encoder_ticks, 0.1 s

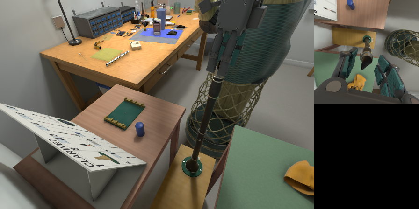R joints 142 5 58 88 144 75 143, 664 163 1171, 1 0 -100, -99 -12 -1, 55. Torso joints 547. Base. Camera 1033 312 1369, -47 -54 -69, -73 68 -4
3663,2104,2704,3051,3691,2906,3674,55,547,0,0,2048

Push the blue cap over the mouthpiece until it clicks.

3671,2108,2719,3016,3698,2951,3635,55,547,0,0,2048
